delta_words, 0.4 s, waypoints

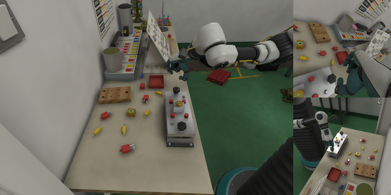R 111 390 560, -1 100 0, -64 -1 77, 22, tips 16 21 106, 17 73 106, 6 43 73, -10 40 65, -22 39 58. Base. Camera 550, -3 67 74, 100 4 0

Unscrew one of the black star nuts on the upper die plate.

R right 7 down 35 near 2 cw 37 open 6t501496501i500503502m500500501r500500501l500500501 B500500500
